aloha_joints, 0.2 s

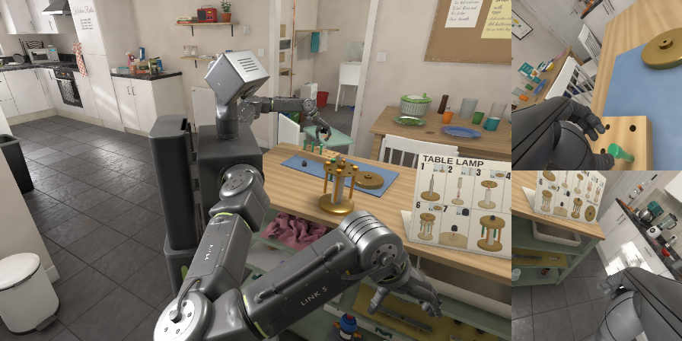R joints -64 61 92 126 90 -81 7, 313 -473 1024, 0 0 -100, 100 0 0, 81, tips 13 -10 103, 18 89 104, 3 90 105, -11 90 102, -24 88 86. L joints 112 71 -120 66 112 -49 -20, 567 540 950, 0 1 -100, -99 12 0, 25, tips 13 -21 105, 20 -58 105, 6 -58 105, -8 -34 55, -18 -33 50. Torso joints 658. Base. Camera 10 -772 1476, 14 88 -45, 99 -16 -1
[1.956, 1.247, -2.099, 1.145, 1.948, -0.857, -0.345, 0.30, 0.013, -0.021, 0.105, 0.020, -0.058, 0.105, 0.006, -0.058, 0.105, -0.008, -0.034, 0.055, -0.018, -0.033, 0.050, -1.112, 1.056, 1.605, 2.204, 1.570, -1.414, 0.121, 1.00, 0.013, -0.010, 0.103, 0.018, 0.089, 0.104, 0.003, 0.090, 0.105, -0.011, 0.090, 0.102, -0.024, 0.088, 0.086, 0.658, 0.000, 0.000, 0.000]

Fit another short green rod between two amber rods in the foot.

[1.916, 1.243, -2.097, 1.139, 1.963, -0.821, -0.358, 0.30, 0.013, -0.021, 0.105, 0.020, -0.058, 0.105, 0.006, -0.058, 0.105, -0.008, -0.034, 0.055, -0.018, -0.033, 0.050, -1.112, 1.056, 1.605, 2.204, 1.570, -1.414, 0.121, 1.00, 0.013, -0.010, 0.103, 0.018, 0.089, 0.104, 0.003, 0.090, 0.105, -0.011, 0.090, 0.102, -0.024, 0.088, 0.086, 0.658, 0.000, 0.000, 0.000]
